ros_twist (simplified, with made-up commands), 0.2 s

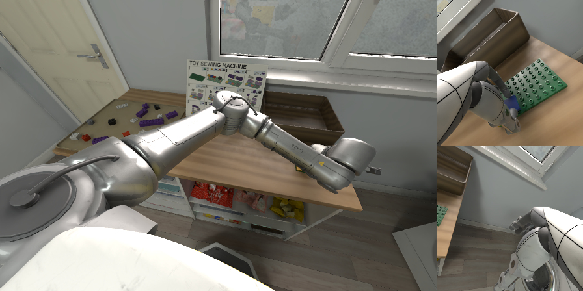R 463 -471 247, 0 0 -100, 97 -26 0, 104, tips 9 -10 133, 25 112 135, 7 113 135, -11 113 131. L 584 -186 29, -1 1 -100, -99 -15 1, 13, tips 16 -31 123, 18 -71 124, 7 -48 68, -11 -47 60. Base. Head 24 48. Camera 126 28 534, 61 27 -74, 41 -91 0

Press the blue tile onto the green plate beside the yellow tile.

right_twist: {linear: {x: 0.000, y: 0.000, z: 0.000}, angular: {x: 0.00, y: 0.00, z: 0.00}}
right_gripper: {position: 0.104}
right_thumb: {thumb_x: 0.000, thumb_y: 0.000, thumb_z: 0.000}
right_index: {index_x: 0.000, index_y: 0.000, index_z: 0.000}
right_middle: {middle_x: 0.000, middle_y: 0.000, middle_z: 0.000}
right_ring: {ring_x: 0.000, ring_y: 0.000, ring_z: 0.000}
left_twist: {linear: {x: 0.003, y: 0.000, z: -0.005}, angular: {x: -0.02, y: 0.00, z: -0.05}}
left_gripper: {position: 0.000}
left_thumb: {thumb_x: 0.000, thumb_y: 0.000, thumb_z: 0.000}
left_index: {index_x: 0.000, index_y: 0.000, index_z: 0.000}
left_middle: {middle_x: 0.000, middle_y: 0.000, middle_z: 0.000}
left_ring: {ring_x: 0.000, ring_y: 0.000, ring_z: 0.000}
cmd_vel: {linear: {x: 0.000, y: 0.000}, angular: {z: 0.00}}
head: {pan: 0.00, tilt: 0.00}
